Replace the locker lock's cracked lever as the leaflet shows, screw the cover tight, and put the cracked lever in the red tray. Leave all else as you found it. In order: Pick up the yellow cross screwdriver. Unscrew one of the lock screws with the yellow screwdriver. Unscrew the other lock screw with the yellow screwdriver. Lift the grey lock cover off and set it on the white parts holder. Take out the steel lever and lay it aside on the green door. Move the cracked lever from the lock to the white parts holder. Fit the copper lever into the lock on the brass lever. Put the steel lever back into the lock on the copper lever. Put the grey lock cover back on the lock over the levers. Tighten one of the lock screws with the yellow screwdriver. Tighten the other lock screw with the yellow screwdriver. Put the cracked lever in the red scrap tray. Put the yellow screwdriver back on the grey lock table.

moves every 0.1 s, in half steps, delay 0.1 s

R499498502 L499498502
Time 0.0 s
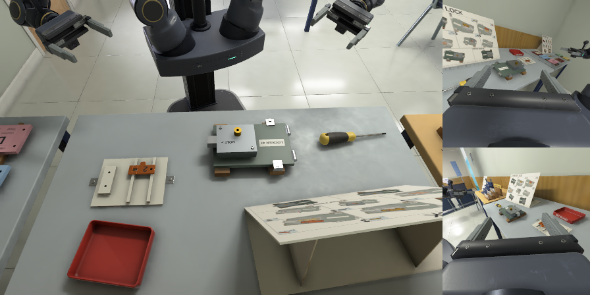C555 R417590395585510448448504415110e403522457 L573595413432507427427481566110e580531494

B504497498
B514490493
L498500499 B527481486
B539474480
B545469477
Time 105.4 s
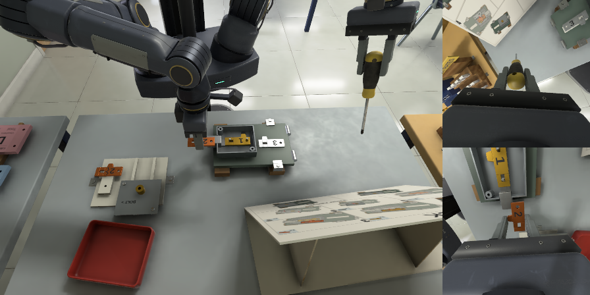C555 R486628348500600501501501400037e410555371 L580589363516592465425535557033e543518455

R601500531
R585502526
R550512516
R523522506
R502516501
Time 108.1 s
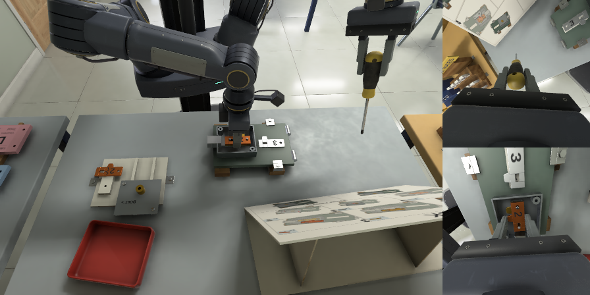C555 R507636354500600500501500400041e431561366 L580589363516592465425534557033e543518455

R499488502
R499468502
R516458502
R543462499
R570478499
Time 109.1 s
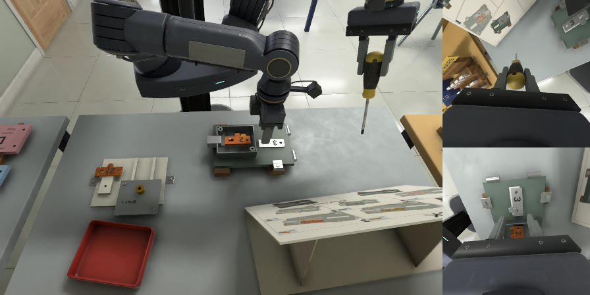C555 R526630354500600501501501400047e449564369 L580590363516592465425534557033e543518455

hold
hold
hold
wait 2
R498516503
R499532504500502500500
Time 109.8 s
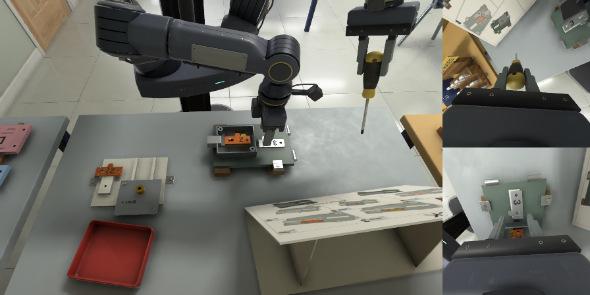C555 R526631353500600500501500400047e450565369 L580589363516592465425534557033e543518455

R500538503
R500528503
R499514502
R497504500
hold
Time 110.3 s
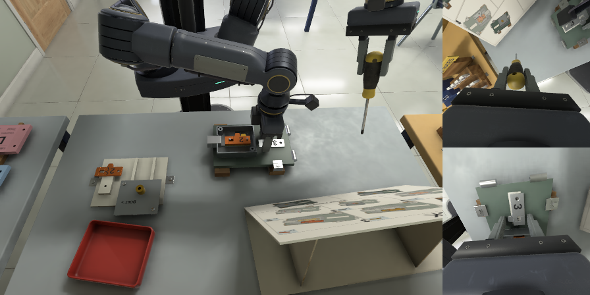C555 R526639354500600501500501400047e450568367 L580589363516592465425534557033e543518455

R499498502498500499460
R499498502498500499460
R499498502500500500460
hold
R499498502500500500460
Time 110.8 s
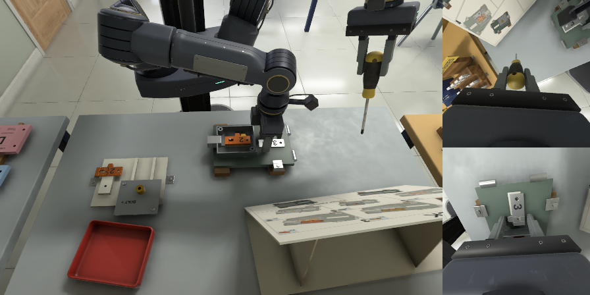C555 R526639354500600500500500400042e450568367 L580589363516592465425534557033e543518455

R498498503500500500490
R498498503500500500490
R497498500500500500490
hold
hold
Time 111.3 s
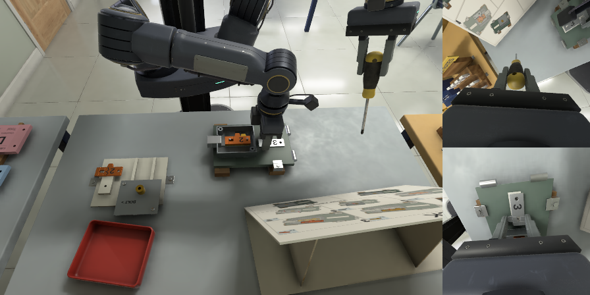C555 R526639354500600500500500400037e450568367 L580589363516592465425534557033e543518455

hold
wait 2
R499478502
R496458502
R488446503
R472450502
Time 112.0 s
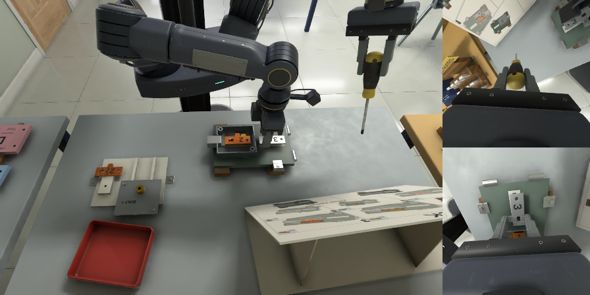C555 R526633354500600500500500400037e450566368 L580589363516592465425534557033e543518455

R439468503
R409486503500498500500e413478491
R399498504
R414504502
R446512503
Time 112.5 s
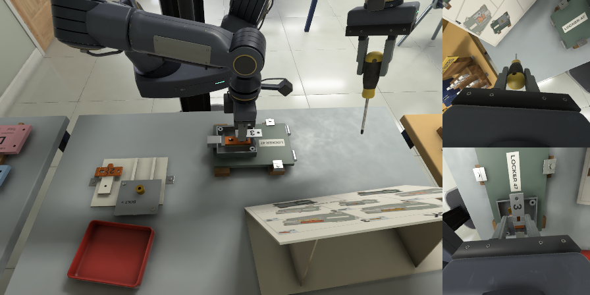C555 R508628354500600500501500400037e433559368 L580589363516592465425534557033e543518455

R476520502
R493516503
R499506502
hold
hold
hold
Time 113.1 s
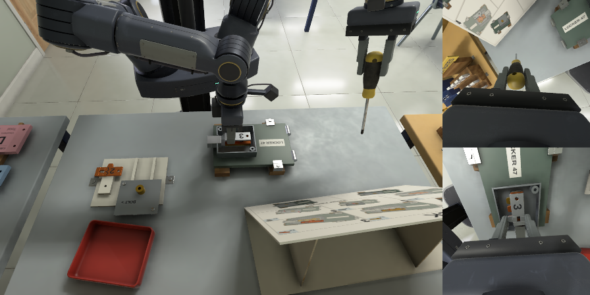C555 R503632354500600500501500400037e427559367 L580589363516592465425534557033e543518455

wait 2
R499500502
R500504500
R500506500
R499508502
R499508502
R497508500
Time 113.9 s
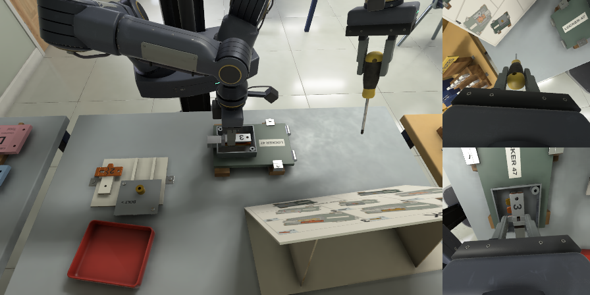C555 R503633354500600500501500400037e427560367 L580589363516592465425534557033e543518455

R497504500
hold
hold
R499500502500500500510
hold
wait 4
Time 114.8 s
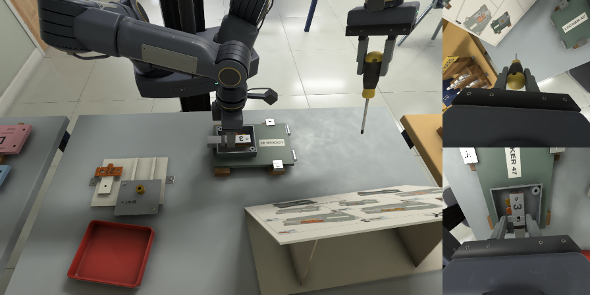C555 R503634354500600500501500400047e427560367 L580589363516592465425534557033e543518455

R499486502
R499464502
R491456496497510498489
R477466488494524495500
R459484478492540494500
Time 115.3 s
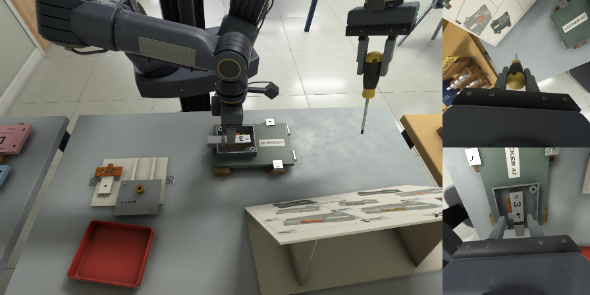C555 R503630354500600500501500400047e426557368 L580589363516592465425534557033e543518455

R448496470489552492500
R442504468487558491500
R440504467487560491500
R439504466487562491500
R439504466486560492500e461478524
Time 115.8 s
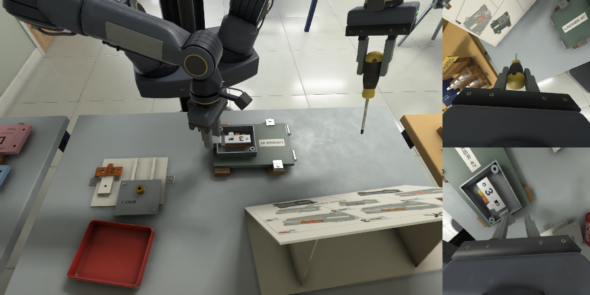C555 R490628346505599488455492411036e414550374 L580589363516592465425534557033e543518455

R439504466486560492500
R437504464487562491500
R437504464485562489500
R436504466485562489500
R439504468486560492500
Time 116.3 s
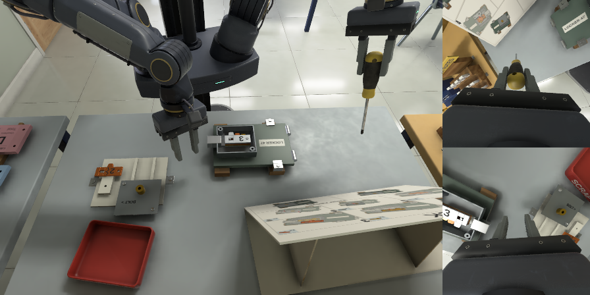C555 R474629337502596474414489450036e405544381 L580589363516592465425534557033e543518455

R436504466486562492500
R437504467487560491500
R436502469487560491500
R438502470486558492500
R445502473487552493500e493500503
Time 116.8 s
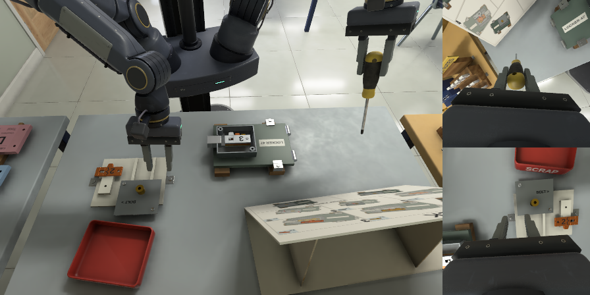C555 R459631329494593464400493497036e403540386 L580589363516592465425534557033e543518455

R455502477490542493500
R467502484494530495500
R480500493494518498500
R493498500
hold
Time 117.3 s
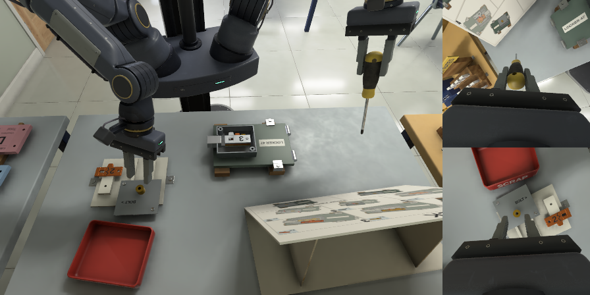C555 R448632322485591461406500535036e402540386 L580589363516592465425535557033e543518455

R499498502500500500500
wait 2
R496518492
R494538484
R491548481
R493540485500498500500
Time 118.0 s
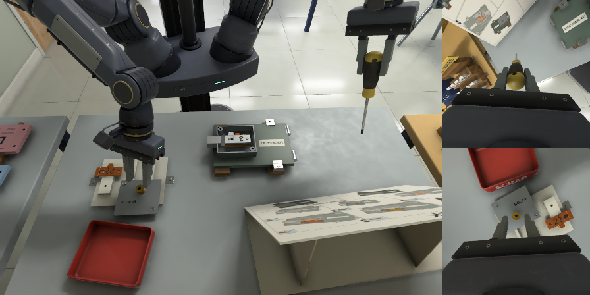C555 R447635321484590460407500537036e402541384 L580589363516592465425535557033e543518455

R494524491
hold
hold
R500498503500500500465
hold
hold
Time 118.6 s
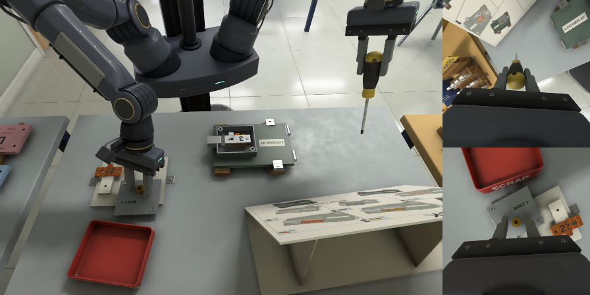C555 R446641318484590460407500536036e402545381 L580589363516592465425535557033e543518455

hold
hold
hold
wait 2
R500480503
R505462506
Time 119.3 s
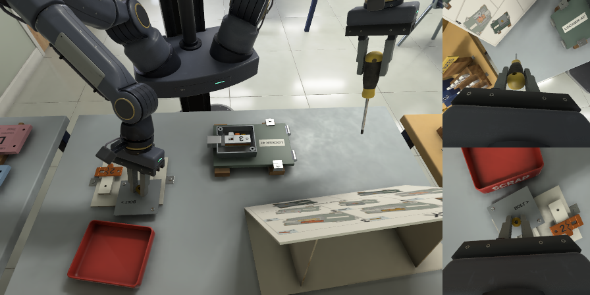C555 R446641318484590460407500536018e402545381 L580589363516592465425534557033e543518455

R524450515
R546452528
R567450541
R577452548
R583460552
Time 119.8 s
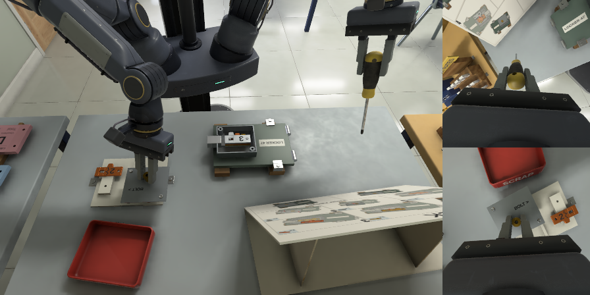C555 R452632322484590460407500536018e406540384 L580589363516592465425535557033e543518455

R587470553
R591482555e552504486
R592490557
R591498555
R591498555
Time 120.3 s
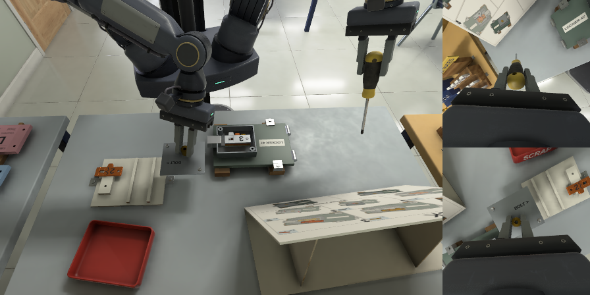C555 R477624337484590460407499536018e418539383 L580589363516592465425535557033e543518455

R592498557
R586498555
R575502549
R559508538
R545512527
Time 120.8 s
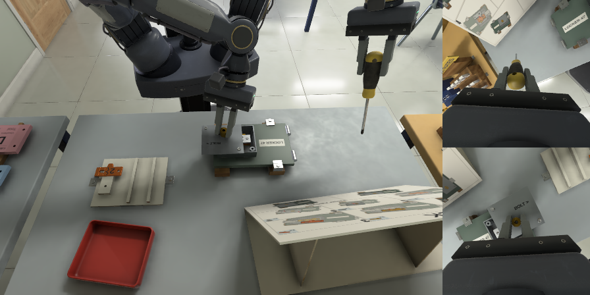C555 R498624349484590460407499536018e437541381 L580589363516592465425534557033e543518455

R535512523
R517506514
R505500506498502499500
hold
hold
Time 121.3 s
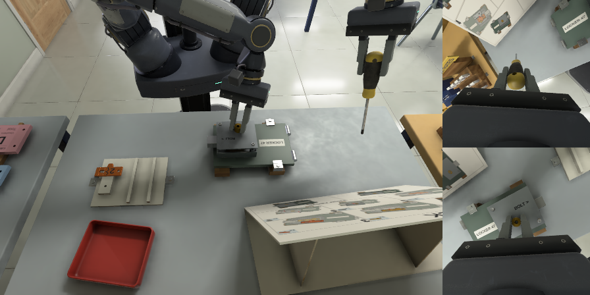C555 R507627355484590460407500536018e445543381 L580589363516592465425534557033e543518455

hold
hold
R499498502
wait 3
R497500500
R497504500
R497504500502500501500
R500502500
